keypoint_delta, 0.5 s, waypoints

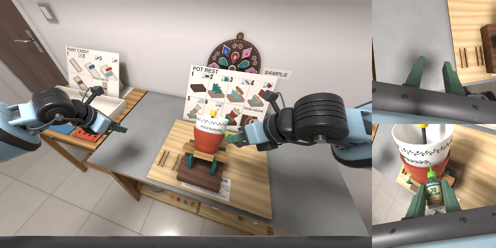R 154 347 262, -41 82 40, 89 26 38, 29. L -249 390 348, 32 85 43, 81 -1 -59, 34. Base. Head 0 47. Camera 1345, 0 73 68, 100 0 0

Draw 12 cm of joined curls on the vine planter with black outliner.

R505501503503501502495499499 L500500500 B500500500
